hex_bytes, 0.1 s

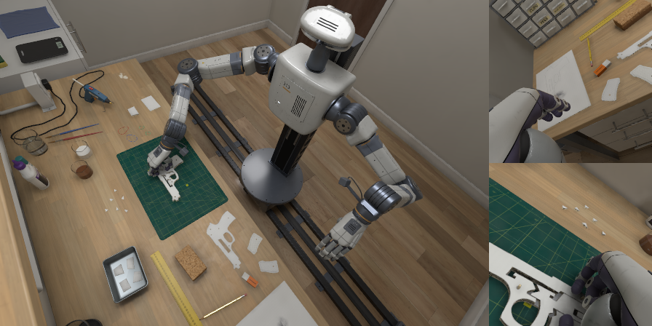R -251 939 514, 6 99 -10, -80 -1 -59, 15, tips 17 26 107, 17 68 108, 6 44 68, -10 41 61, -22 40 54. L 373 759 206, 0 100 0, 70 0 71, 96, tips 15 12 123, 21 -106 124, 4 -106 125, -13 -107 122, -28 -104 102. Base. Camera 948, 10 84 53, 99 -12 0

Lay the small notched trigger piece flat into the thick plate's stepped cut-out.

8037FC7C0800800800D6C800800800800800800800800800800800800800800800800800800800800800000800800800800800800800800800800800800800800800800800800
